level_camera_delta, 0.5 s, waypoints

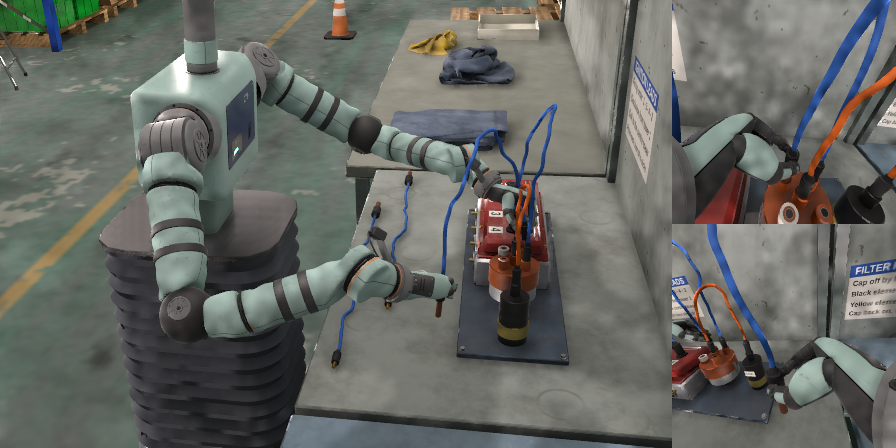R 157 735 1205, 28 61 75, 94 0 -35, 5, tips 14 26 104, 13 50 105, 6 38 53. L 355 744 1441, 7 56 -83, -100 0 -8, 4, tips 11 -27 104, 15 -49 106, 6 -38 53. Base. Camera 1729, -2 45 89, 100 4 0

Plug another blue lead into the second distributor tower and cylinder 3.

R500500500500500500495t501513496i502487495m500500500 L500509501500500500496t503486495i501516494m500500500 B500500500
